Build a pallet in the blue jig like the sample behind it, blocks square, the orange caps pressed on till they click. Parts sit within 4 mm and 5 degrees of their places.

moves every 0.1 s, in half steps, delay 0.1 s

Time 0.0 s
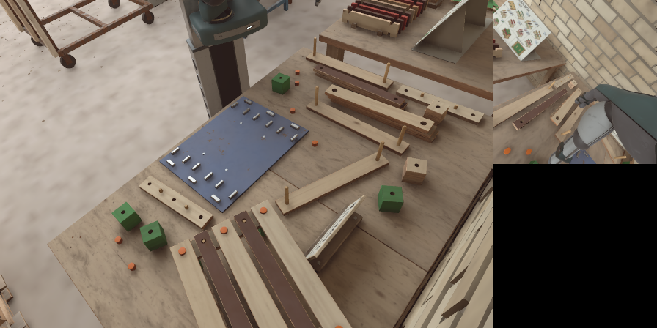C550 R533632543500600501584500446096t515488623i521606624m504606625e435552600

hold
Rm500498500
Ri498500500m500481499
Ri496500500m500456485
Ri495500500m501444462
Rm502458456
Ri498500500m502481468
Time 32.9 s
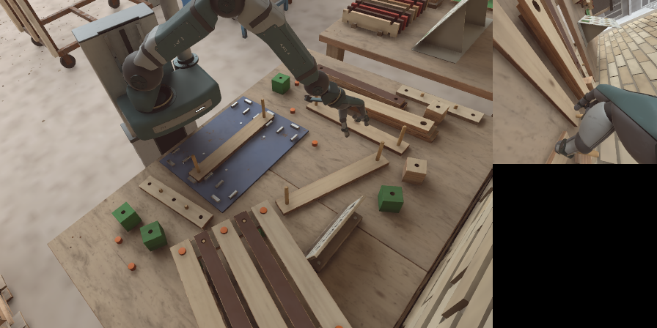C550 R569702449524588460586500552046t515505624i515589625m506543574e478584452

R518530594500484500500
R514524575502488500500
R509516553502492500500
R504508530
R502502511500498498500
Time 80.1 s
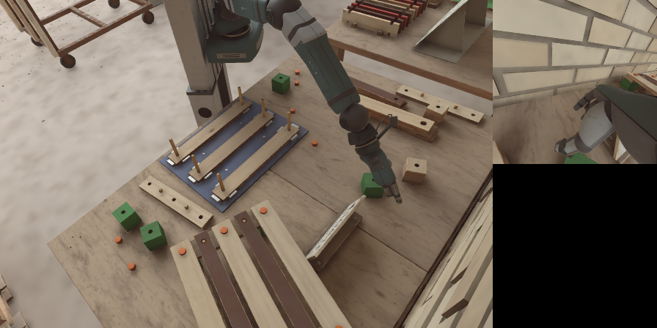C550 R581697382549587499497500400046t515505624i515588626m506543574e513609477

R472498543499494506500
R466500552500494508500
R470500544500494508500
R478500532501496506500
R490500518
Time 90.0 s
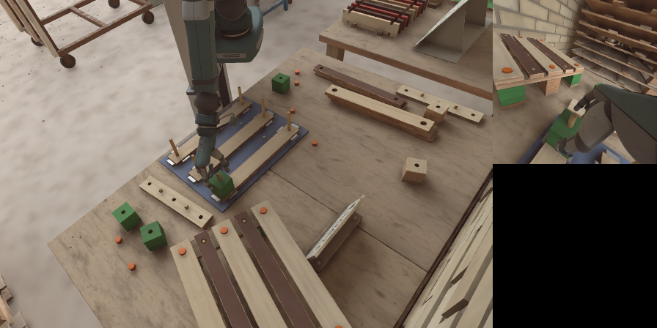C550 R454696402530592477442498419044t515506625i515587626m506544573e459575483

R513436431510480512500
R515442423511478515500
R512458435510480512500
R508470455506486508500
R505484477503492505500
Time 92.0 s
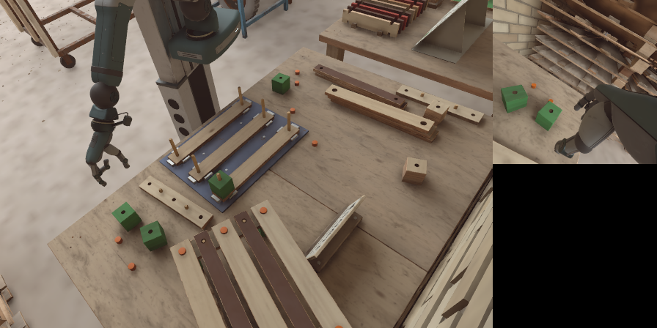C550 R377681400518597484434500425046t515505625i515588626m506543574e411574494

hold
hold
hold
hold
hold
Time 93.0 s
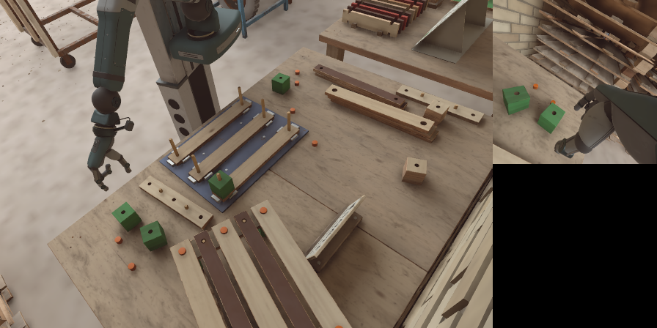C550 R378684396518597485435500424046t515505625i515588626m506543574e411576492

R495552439
R497548442
R498538454498498500500
R499524469
R499512485
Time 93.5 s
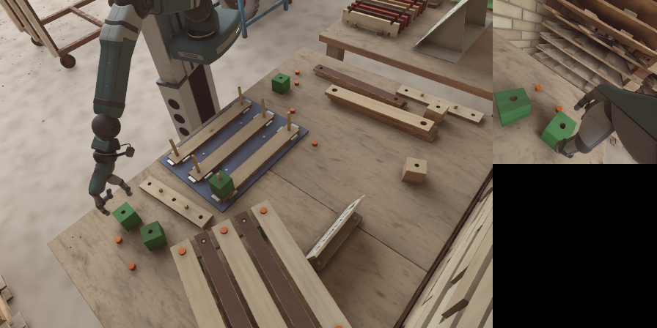C550 R377696382519597485436501423046t515505625i515588626m506543574e409592481

hold
R500500500
hold
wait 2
R500514500500498502500
R500528498
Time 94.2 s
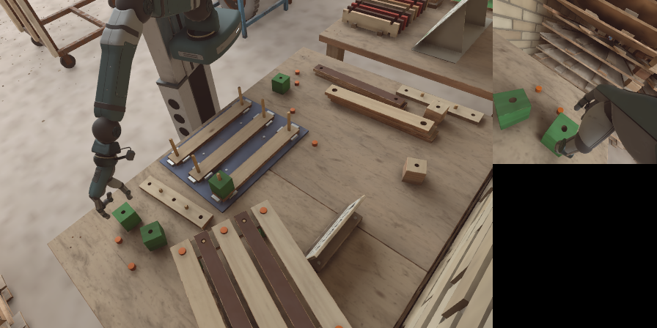C550 R377697381519597485437500423046t515505625i515588626m506543574e409595480

R500540498
R500540500
R500534502
R500524502
R500512500500500500500
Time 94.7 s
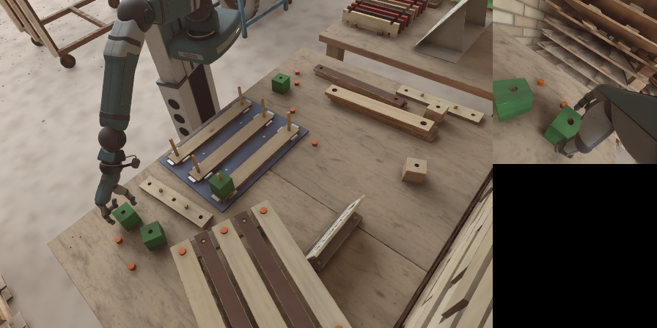C550 R377706381518597485437500422046t515505625i515588626m506543574e408600478

hold
hold
Rt500505500i500495500
Rt500511500i500489500
Rt500511500i500489500
Rt500510500i500490500
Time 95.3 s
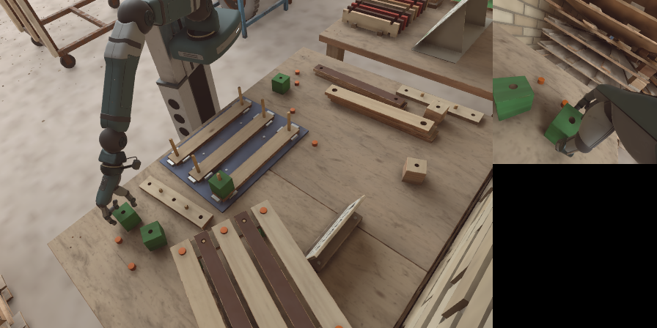C550 R377707381518597485437500422039t515509625i515583626m506543574e408601478

Rt500501500i501497500
Rt501509499i502489499m500500498
Rt501517498i502481497m500500497
Rt501520497i502479496m500500497
Rt501523496i502477495m500500497
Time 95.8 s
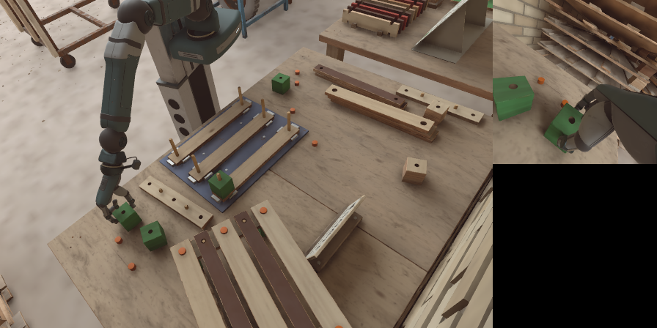C550 R377707381518597485437500422033t515513625i515578626m506543572e408601478

Rm500500497
Rm500500497
Rt502522496m500500497
hold
R500498500m500500497
R500488500
R500476500m500500497
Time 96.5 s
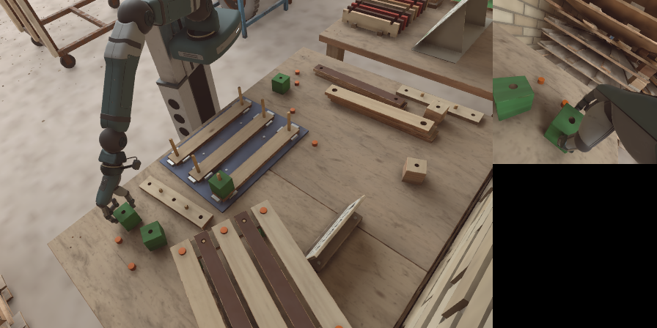C550 R377707381518597485437500422033t515513624i515578625m506544566e408601478

R500462500
R500454500
R500456500m500501499
R500464500
R500480500
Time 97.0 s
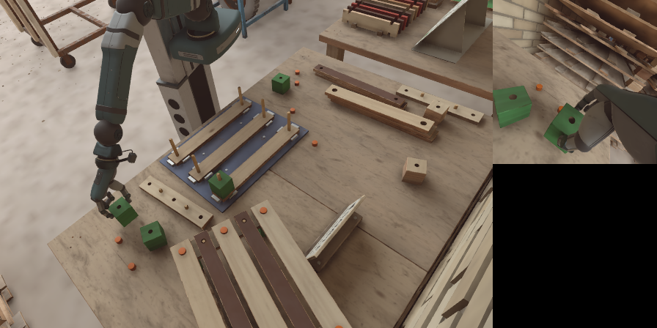C550 R377698381518597485437500422033t515513624i515578625m506544563e409596480

hold
hold
hold
R512490521
R523482542
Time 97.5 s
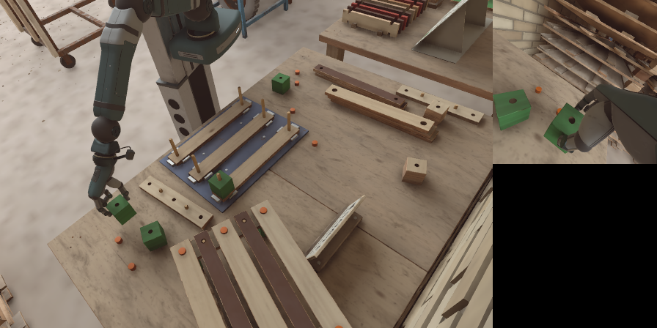C550 R377696381518597485437500422033t515513624i515578625m506544563e409594480

R537468566500498500500
R545462582
R549460591
R550460595502498500500
R552458596
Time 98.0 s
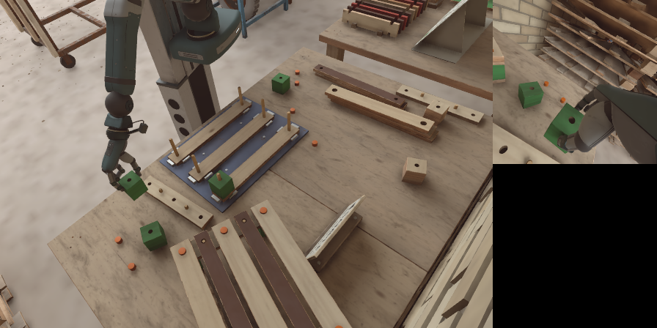C550 R387688400519597484438499422033t515513624i515578625m506544563e413577490

R554458596502498498500
R555458594502498498500
R553460594500496500500
R553460594
R553460594502496498500
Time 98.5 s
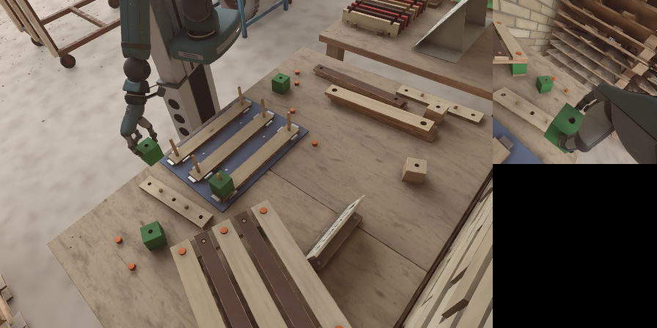C550 R399677425519597485440499420033t515513624i515578625m506544563e421559508

R551470591502496498500
R545484582
R530512550
R513532517502498500500
R504528501
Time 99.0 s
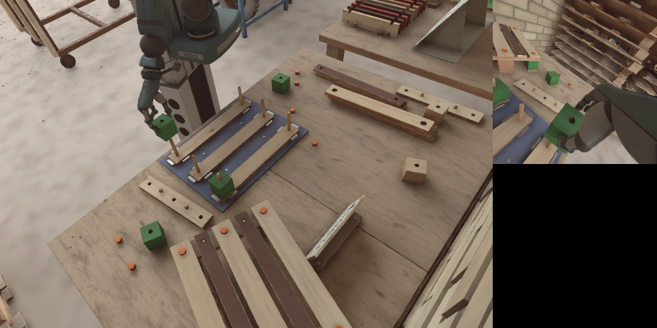C550 R409674445519597485442499419033t515513624i515578625m506544563e428550525

R500510498
hold
hold
R500500498
hold
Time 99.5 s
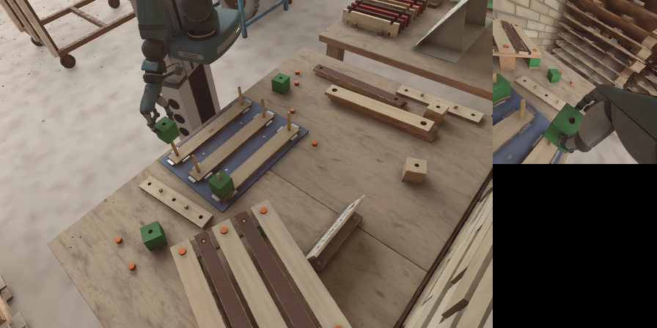C550 R409677444519597486442500418033t515513624i515578625m506544563e427551522

hold
R500498498
hold
hold
hold
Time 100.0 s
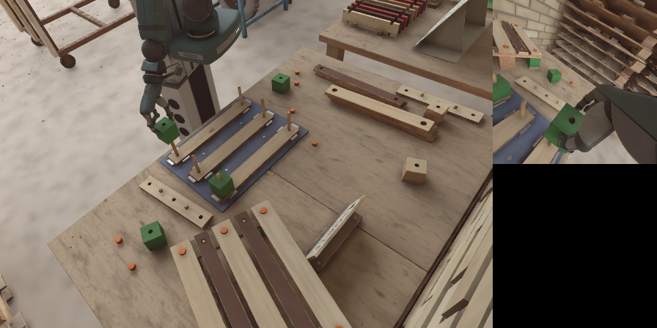C550 R409677444519597486442500418033t515513624i515578625m506544563e427552521

R502510500500500500500
R500520500
R500524498
R500520500
R500510500
hold
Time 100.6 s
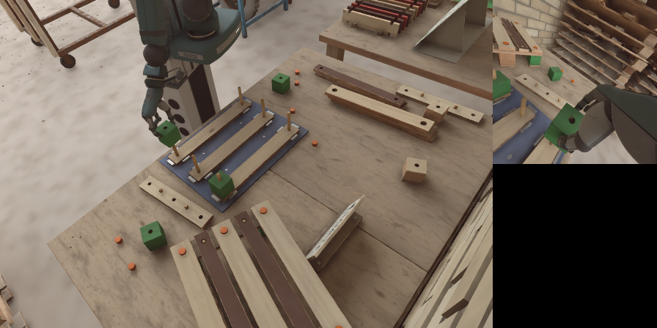C550 R409681444519597486442500418033t515513624i515578625m506544563e426553517

R500500500
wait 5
R500498502
hold
hold
hold
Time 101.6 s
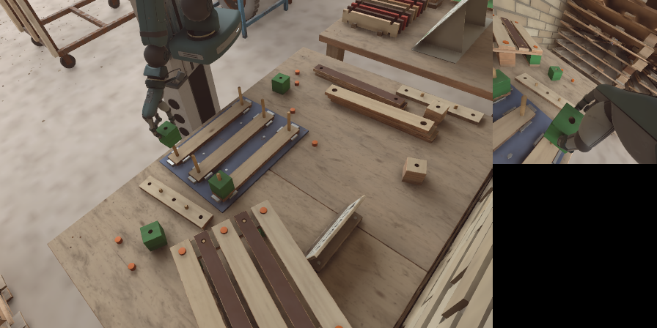C550 R409681444519597486442500418033t515513624i515578625m506544563e426554517

R500518500
R500538500500502498500
R500556500499504496500t503523496
R500562500497508493500
R500562500497510493500
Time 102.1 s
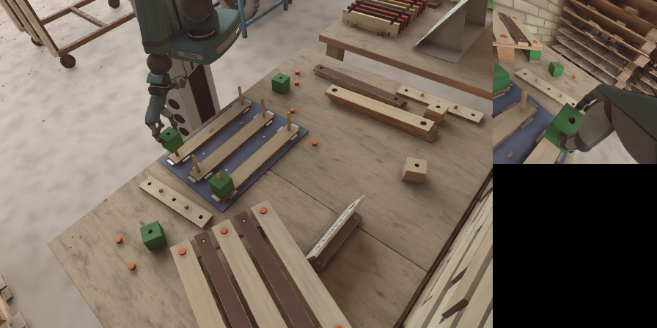C550 R410690444521597486440501420033t516513624i515578625m506544563e424557511

R498554502499508494500
R498542502
R500530502498502498500t501517498i501483497
R502516500t500506500i500494500
R500506500500500500500t500499500i500501500
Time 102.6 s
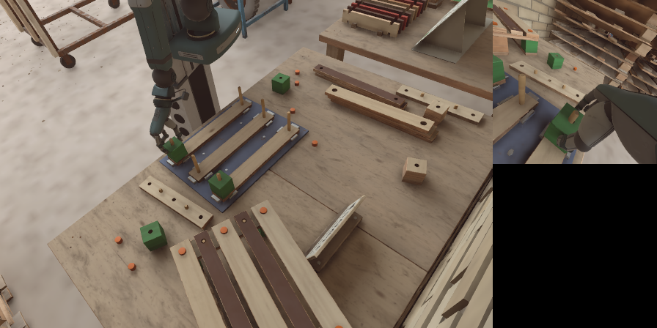C550 R409701444524596483436502423033t516513624i515578625m506544563e420566500

R500500500t500497500i501503500
Rt500496500i500505500
Rt499494500i500508500m500499505
Rt499497500i500506500m500498507
Ri500503500m500498507
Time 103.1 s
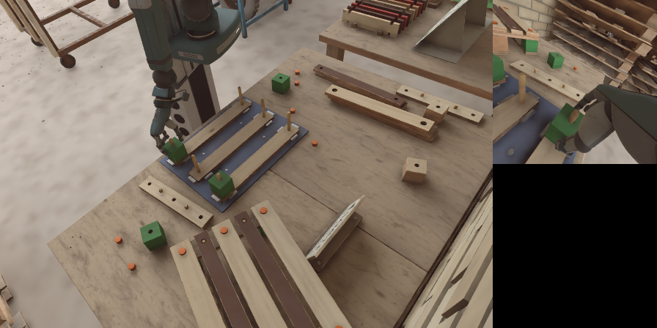C550 R409701444523596484437502423043t516507625i515585626m506544565e420566499

R500496500m500500506
R500480500t500501500i500499500m500501505
R502460500
R511434496500496500500
R526420492500492500500t500498500i500502500
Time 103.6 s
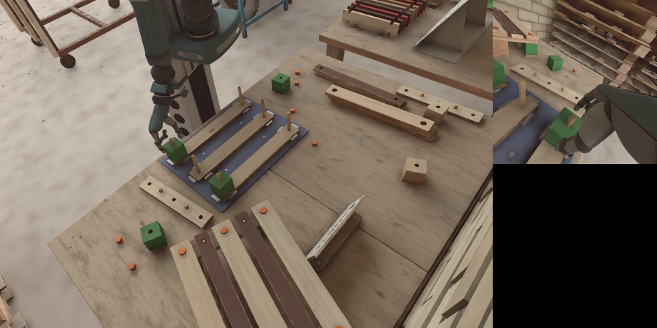C550 R410696444524596484437502423043t515507625i515586626m506543574e421563502

R557436482500482502500
R588466473502474502500
R606486464502468502500
R611494461502468502500
R613496464500468502500
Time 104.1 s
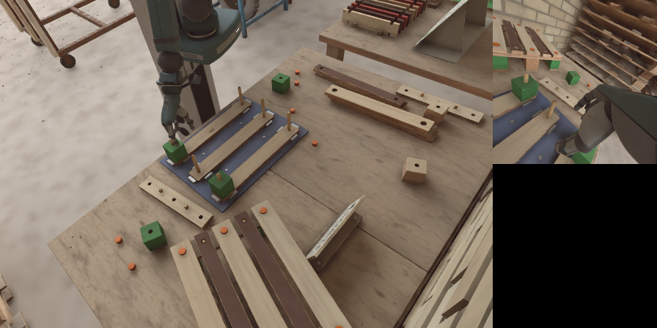C550 R428684438524596489453502412045t515505625i515588626m506543574e430556512

R615496464500470502500
R617496465500470502500
R614496466500470502500
R614496466500472502500
R615494464500472502500
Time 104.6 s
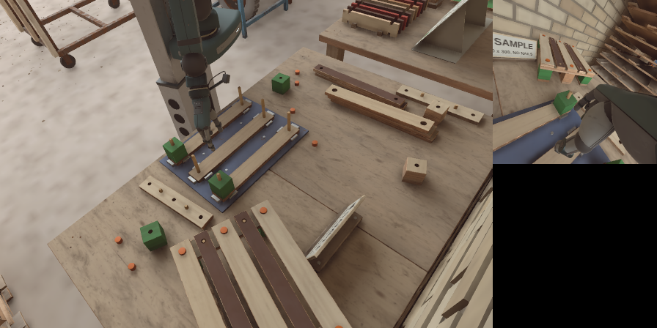C550 R456683430524597496479501402045t515505625i515588626m506543574e440557508

R614496466500474502500
R614496466500474502500
R614496466500476502500
R614494466500476502500
R609496469500478502500
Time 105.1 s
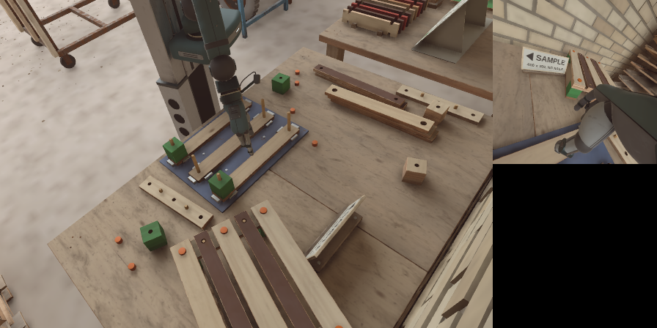C550 R484682422522598501502501400045t515505625i515588626m506543574e451562504

R603496472498480502500
R583496478498484502500
R559496484498490500500
R530498492
R511498498500498500500
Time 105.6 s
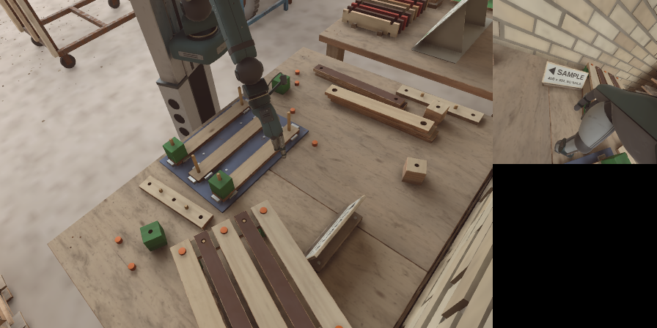C550 R505681417520598503516500401045t515505625i515588626m506543574e460567500

R502500500
hold
B501500501
B507500510
B520500527
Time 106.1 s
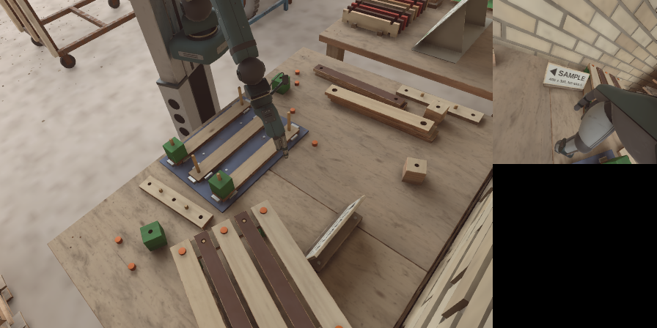C550 R506681416520598504517500401045t515505625i515588626m506543574e461568499

R506502499 B533501547
B544503563
R506502501 B548503569
B549503567
B544503560
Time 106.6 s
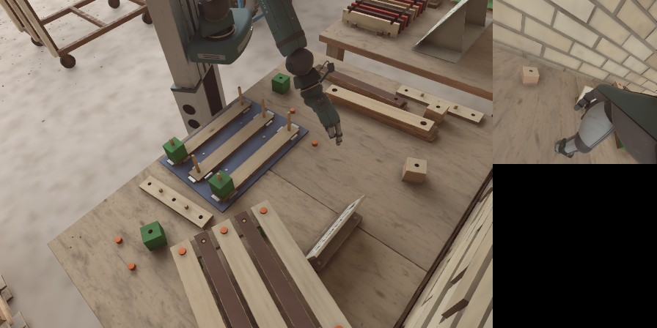C550 R548681427519598507534500406045t515505625i515588626m506543574e486568500

B535502549
B521501530
R494496501 B508501515
R492496498 B501501517
B499501531
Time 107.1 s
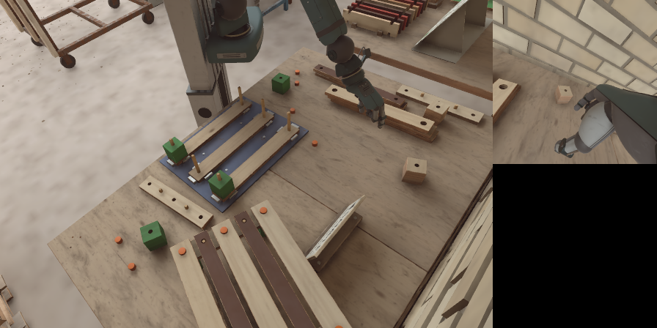C550 R575681439517598509546500411045t515505625i515588626m506543574e508568504

R503502503 B499501545
B500501546
B500501533
R498498498
R499500496
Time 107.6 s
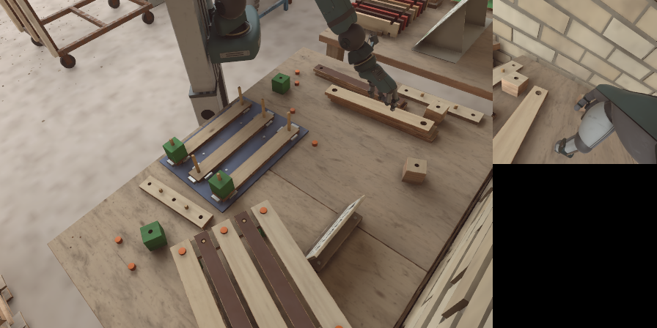C550 R589681456516598511557500418045t515505625i515588626m506543574e513568511

hold
hold
hold
R523506505500496500500
R549514511500492500500
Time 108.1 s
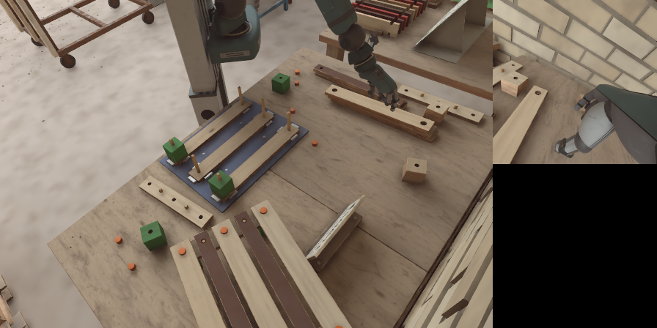C550 R589681455516598511557500418045t515505625i515588626m506543574e513568511

R579522516500490500500
R598528520500488500500
R609530524500486498500
R613532527500486498500
R613530525500486498500
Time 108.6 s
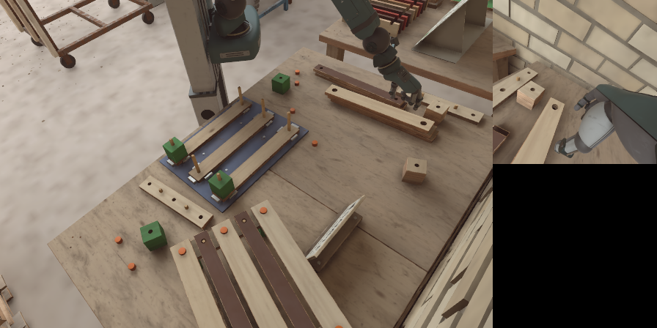C550 R611688460515598514565501424045t515505625i515588626m506543574e524578510

R613530525500486498500
R611530525498488498500
R605528524500490498500
R582522518500492498500
R558516515498494498500
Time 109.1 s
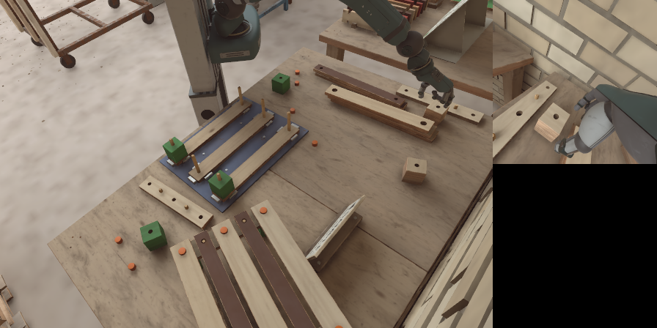C550 R639695467513598516573501432045t515505625i515588626m506543574e539599511

R531508509
hold
hold
hold
R500514500500500500500
R500530498
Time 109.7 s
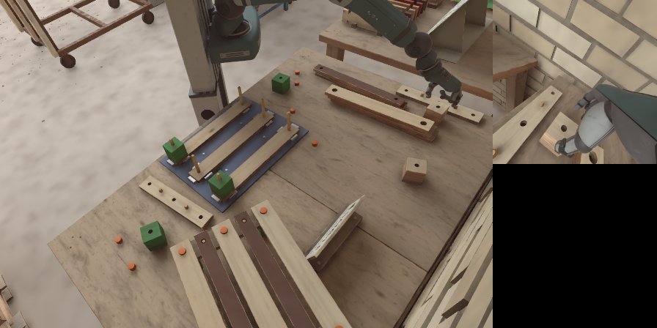C550 R644697468514598515574500433045t515505625i515588626m506543574e542607512

R500540498
R500538500
R498532502
R500522500
R500512498
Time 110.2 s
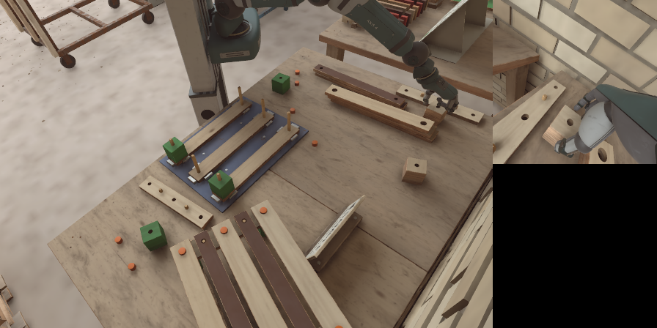C550 R644705468513598515575500433045t515505625i515588626m506543574e544612512

hold
hold
Rt500505500i500495500
Rt500511500i500489500
Ri500489500
Rt500510500i500490500
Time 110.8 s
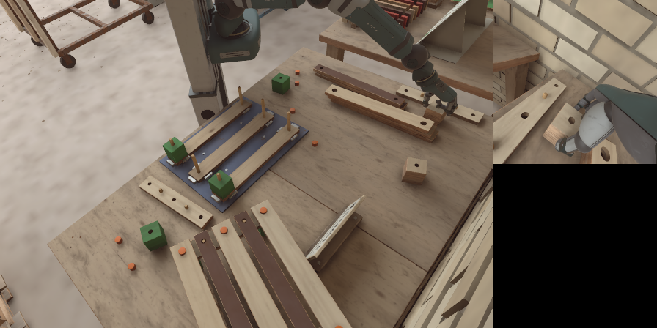C550 R644707468514598515574500433039t515509625i515583626m506543574e544614511

Rt500502500i501497500
Rt501510499i502489499m500500497
Rt501518497i502482496
Rt501520497i502480496m500500497
Rt501522496i502478495m500500497
Rt501523496i502478496m500500497
